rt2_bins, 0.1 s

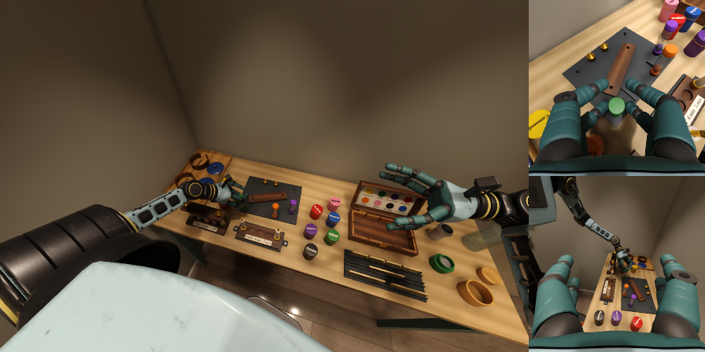R 446 -112 410, -26 96 -12, 95 28 15, 112, tips 19 -66 131, 19 66 131, -19 66 131, -19 -66 131. L 446 317 110, 63 -44 -64, -57 -82 0, 21, tips 19 19 131, 19 -18 131, -19 -19 131, -19 19 131. Base. Camera 120 36 748, 56 30 -78, 47 -88 0

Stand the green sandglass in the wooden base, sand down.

0 128 128 128 128 128 128 0 128 128 128 128 128 128 128 128 128 128 128 128 128 128 128 128 128 128 240 128 124 126 128 134 126 128 134 125 128 122 125 128 128 128
